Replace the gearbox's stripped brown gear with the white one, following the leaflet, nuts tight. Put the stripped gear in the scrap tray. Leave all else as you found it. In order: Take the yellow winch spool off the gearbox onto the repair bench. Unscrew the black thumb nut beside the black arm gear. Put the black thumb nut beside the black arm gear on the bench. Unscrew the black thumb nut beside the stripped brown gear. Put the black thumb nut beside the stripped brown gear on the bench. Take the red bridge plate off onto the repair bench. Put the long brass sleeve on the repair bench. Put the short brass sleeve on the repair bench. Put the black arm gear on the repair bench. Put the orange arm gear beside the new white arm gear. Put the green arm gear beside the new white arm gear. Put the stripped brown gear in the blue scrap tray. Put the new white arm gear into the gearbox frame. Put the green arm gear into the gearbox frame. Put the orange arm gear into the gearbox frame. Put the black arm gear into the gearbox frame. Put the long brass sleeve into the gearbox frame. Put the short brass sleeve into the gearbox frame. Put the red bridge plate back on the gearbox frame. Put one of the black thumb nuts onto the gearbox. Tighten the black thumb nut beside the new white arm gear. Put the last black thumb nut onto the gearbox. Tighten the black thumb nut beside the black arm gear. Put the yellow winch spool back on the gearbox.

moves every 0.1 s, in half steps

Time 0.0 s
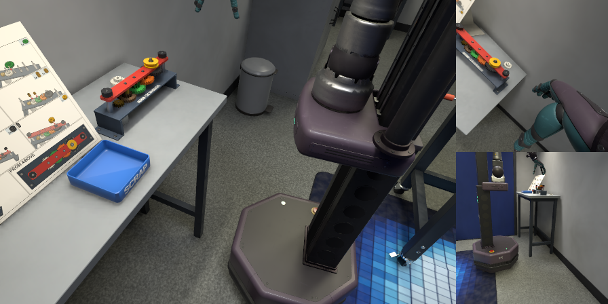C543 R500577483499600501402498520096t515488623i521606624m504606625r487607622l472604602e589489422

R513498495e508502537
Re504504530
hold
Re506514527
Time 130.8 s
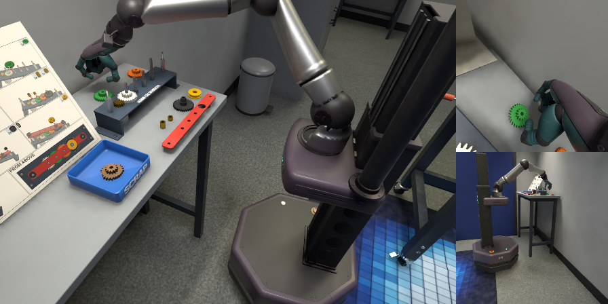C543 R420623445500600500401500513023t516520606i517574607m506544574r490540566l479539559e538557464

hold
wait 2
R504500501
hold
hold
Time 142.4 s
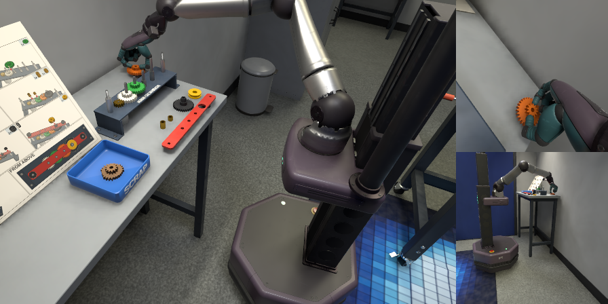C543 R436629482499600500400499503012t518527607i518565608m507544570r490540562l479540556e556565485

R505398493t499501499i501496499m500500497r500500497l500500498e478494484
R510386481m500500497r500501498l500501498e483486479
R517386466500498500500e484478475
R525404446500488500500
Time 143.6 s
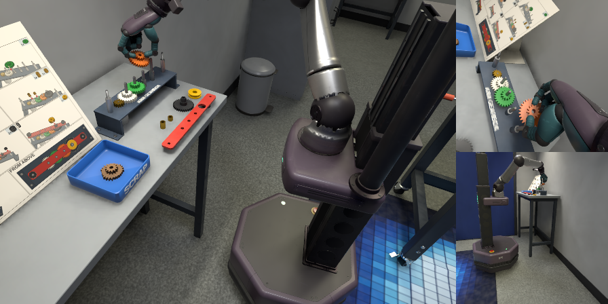C543 R450604447499600500406499466010t517528606i518562607m507544566r490541559l479541553e565555480

R523516454498490500500
R514514477t500503499i500497499r499501499
Rt500504501i500497502m500499508r500499507l500498506
Rt500504501i500497502
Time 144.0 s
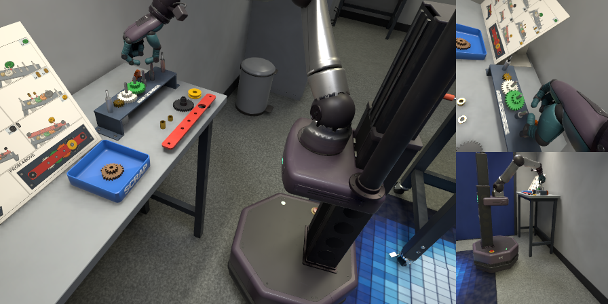C543 R452606443499600499407499463004t517532606i518558608m507543570r490540563l479539556e566554480

R504502499500500500500t500504501i500496501
Rt501504500i501495500
Rt500504500i501494500
Rt500503500
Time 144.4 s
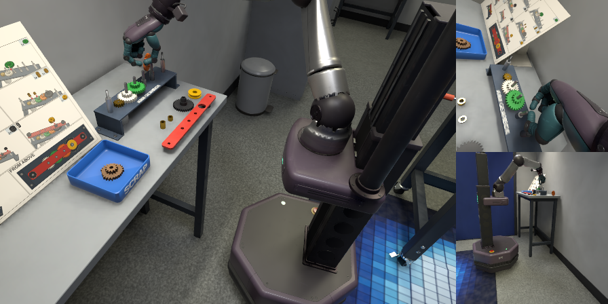C543 R452606443499600500407499463000t518536607i519552608m507543574r490540566l479539559e566554480

R504502499t500503500i500497499
Rt500503500i500499499
Rt500504500
Rt500505500
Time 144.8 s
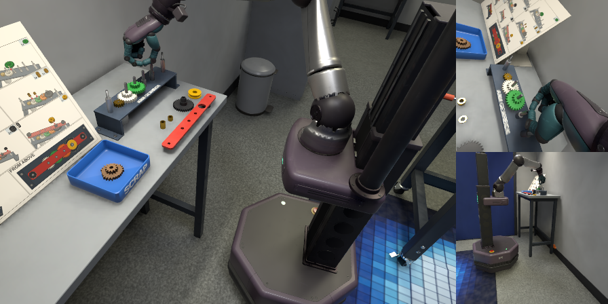C543 R452606443499600500407499463000t517539607i519552608m507543574r490540566l479539559e566554480

Rt500501499i500499499
Rt501502498i501497498m500500498r500500498l500501499
Rm500500497r500500497l501500498
Rm500500497l501500497
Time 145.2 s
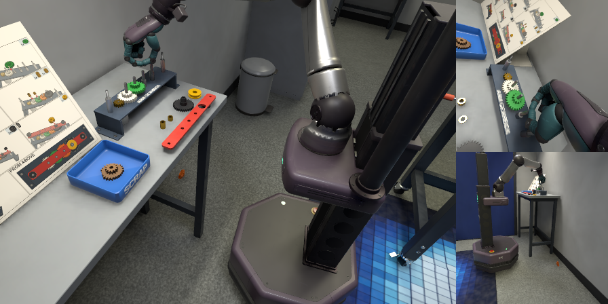C543 R452606443499600500407499463000t518540606i520551607m507544572r490540564l479539558e566554480

Rt500502499m500500497r500500497l500500497
Rm500500497
Rr500501498l500501499
Rl500501499
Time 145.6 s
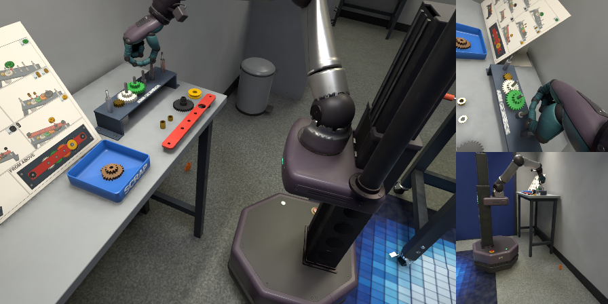C543 R452606443499600500407499463000t518540606i520551607m507544569r491540561l479540556e566554480

hold
hold
hold
Ri500498499
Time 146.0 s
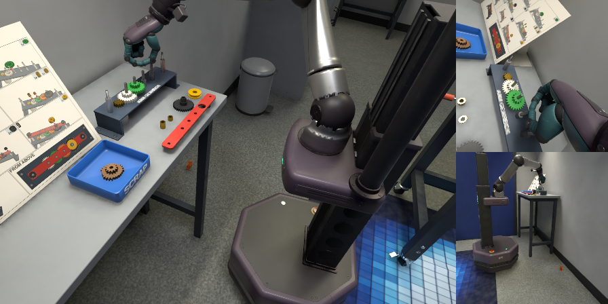C543 R452606443499600500407499463000t518540606i520551607m507544569r491541561l478540555e566554480

R504498499t500501499
R501484506t500497500i500503500m500500501l501500501
R499468515t499488501i498514501m500500503r500500502l500500502
R499468515t499484499i497521500m500500505r500498503l500500503
Rt499485501i497518500m500500505l500500502
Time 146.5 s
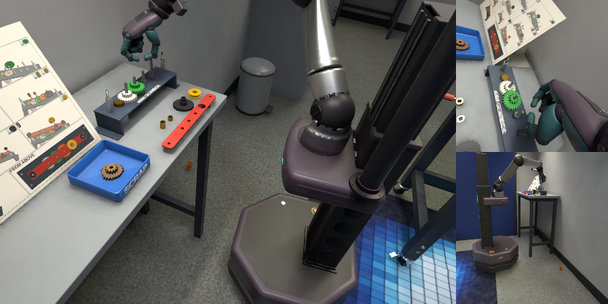C543 R451602444499600499407499463008t517530607i518563608m507543571r491540563l478540557e566554479

R503492504t499490501r500500502l500500502
Rt500495501
Ri500501500r500501501l500499501
Rt500500499r499500501
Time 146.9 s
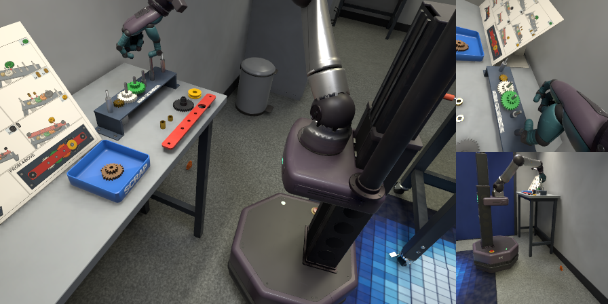C543 R451601445499600499407499463023t517520607i517573608m507543574r491540565l478540559e566554479

R507490505
R515468515l501500501
R525452530
R532452546500504500500
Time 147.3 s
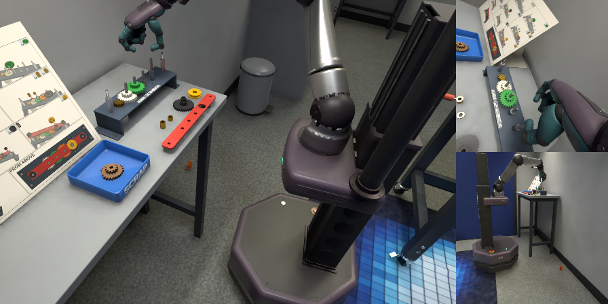C543 R453596448499600500407499464022t516521606i517573608m507543574r490540566l479539560e567553479

R538464564500512500500
R541480579500524500500e524502507
R544492593500536500500e531496504
R547502607500542500500e535494503
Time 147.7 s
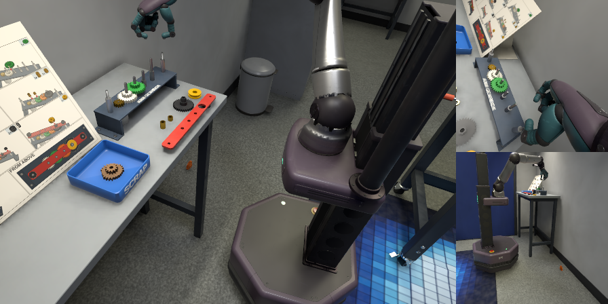C543 R459593461499600500403499477022t516521606i517573608m507543574r490540566l479539560e576551479

R551506616500544500500e535494499
R553508624500544500500e531496500
R555508623500544500500e524496499
R555506625500544500500e518496498
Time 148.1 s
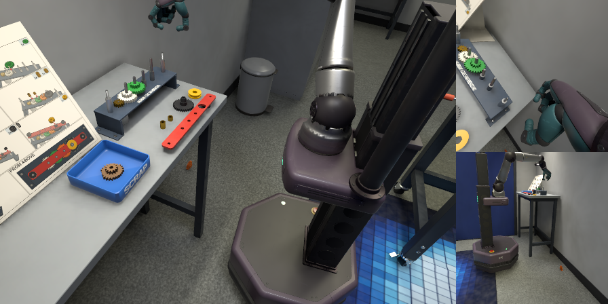C543 R467594481499600500400499502022t516521606i517573608m507543574r490540566l479539560e586549478

R555506625500546500500e512498498
R553506626500546500500e504500499
R555508623502546500500e498502500
R555508623502544500500
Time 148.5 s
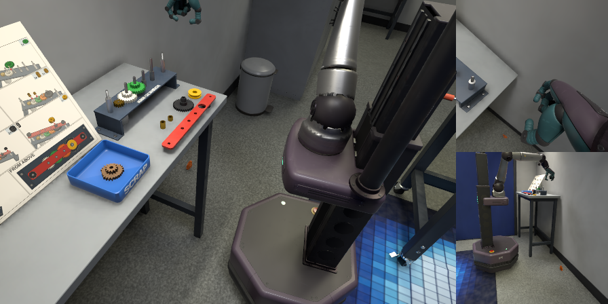C543 R475595502500600500404500528022t516521606i517573608m507543574r490540566l479539560e592547476

R552510622502544500500
R549512618500546500500
R545518609500546500500
R541524598500546500500e466506511
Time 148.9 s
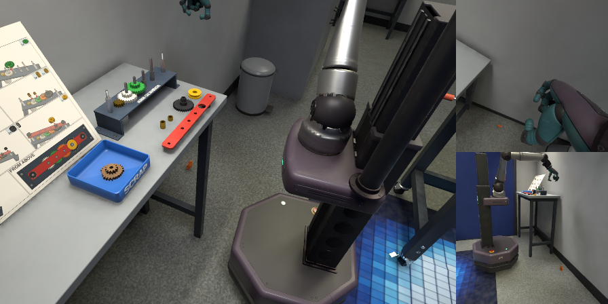C543 R483598522500600499415500552022t516521606i517573608m507543574r490540566l479539560e594546475

R537534590502544500500e463512518
R533548589502538500500
R529566590502530500500
R524586585502522500500
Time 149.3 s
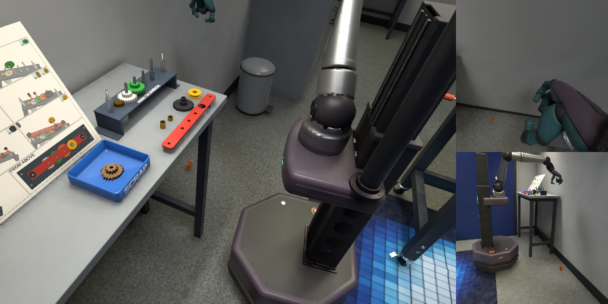C543 R488606538500600500428500569022t516521606i517573608m507543574r490540566l479539560e592547477

R518602574500516500500
R511616561500514500500e456554554
R504622550502514500500e453556551
R501628543502514502500
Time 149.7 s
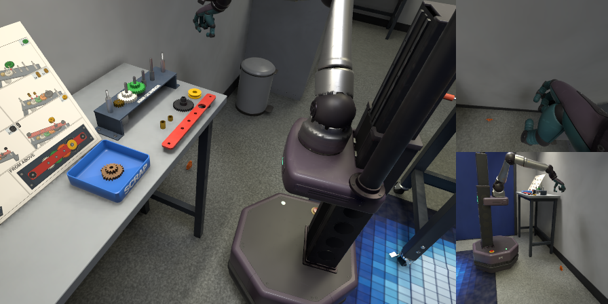C543 R489625548501600500434501575022t516521606i517573608m507543574r490540566l479539560e588554483

R499624535502514502500
R498616531500512500500
R499592523500510500500
R501556514
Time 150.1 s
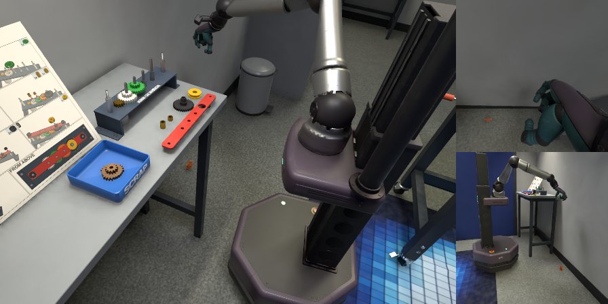C543 R488643554500600499439501579022t516521606i517573608m507543574r490540566l479539560e582560488

hold
R502508500
hold
hold
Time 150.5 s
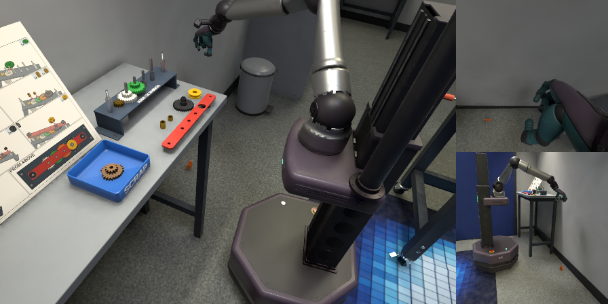C543 R488645554500600500440500580022t516521606i517573608m507543574r490540566l479539560e581561489

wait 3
R502498498
hold
hold
Rt500499501i499501502
Rt501496507i499507509
Rt501485516i498518516
Rt502475516i499524514
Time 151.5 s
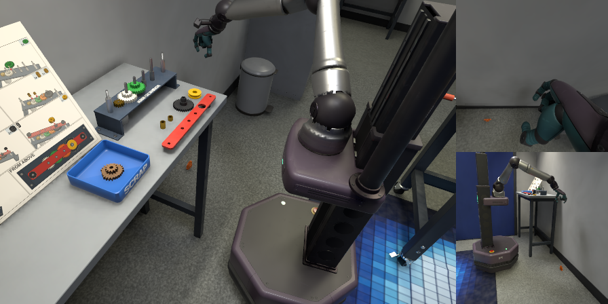C543 R488645554500600500440500580038t517512618i514587621m507543574r490540566l479539560e581561489

Rt498473509i500523506
Rt499482502i501514500
Rt498491499
Rt499497499
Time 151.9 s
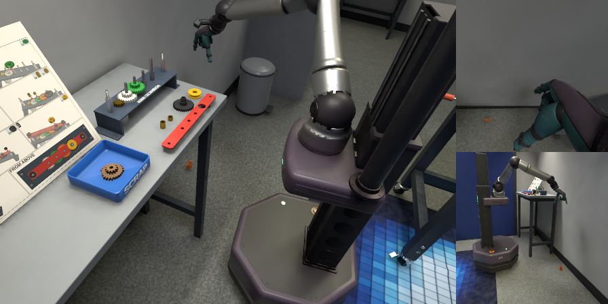C543 R488645554500600500440500580071t516488623i515606624m507543574r490540566l479539560e581561489

hold
R504502497
R504506497e482524512
R502512498e482530512
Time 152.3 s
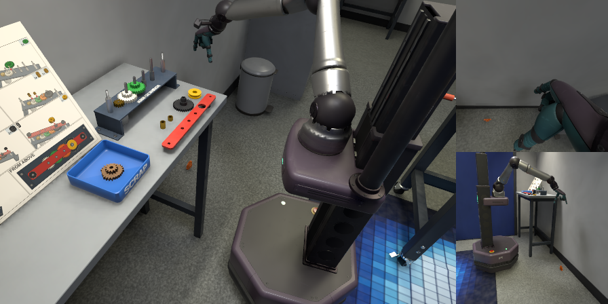C543 R488645554500600500440500580072t515488623i515606624m507543574r490540566l479539560e581561489

R502520498e480538510
R502528498e479546508
R501536496e479554508
R502544498e479562508
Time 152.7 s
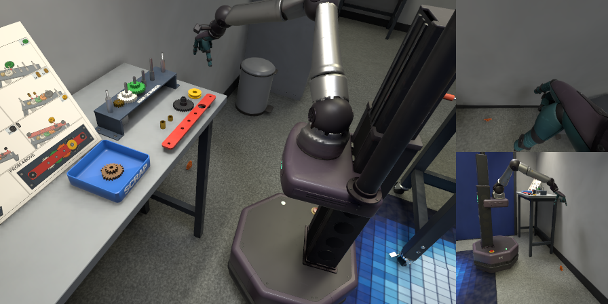C543 R488650554500600500440500580072t515488623i515606624m507543574r490540566l479539560e581566490

R502552498e477566509
R502560498e475570509
R502564498e475572509
R504562497e477572509
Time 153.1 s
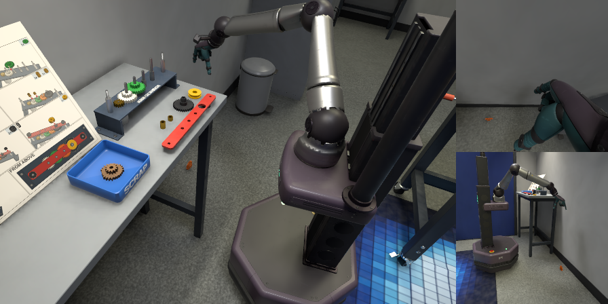C543 R488660554500600500440500580072t515488623i515606624m507543574r490540566l479539560e581575490

R504560497e479572508
R502556498e479570508
R502554498e479568508
R502550498e479566508
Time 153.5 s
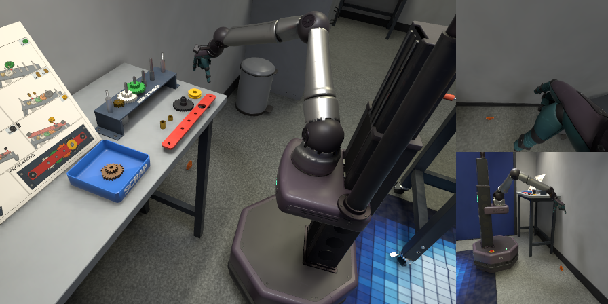C543 R488670554500600500440500580072t515488623i515606624m507543574r490540566l479539560e581584490

R502552500e479566508
R502550500e481566508
R502550498e481566508
R502550498e481566506
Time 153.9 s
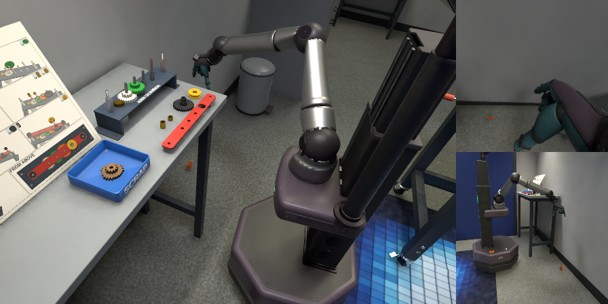C543 R488678554500600500440500580072t515488623i515606624m507543574r490540566l479539560e581593490

R504554497e481568506
R504556497e481570508
R502556498e481570508
R502554500e481568508
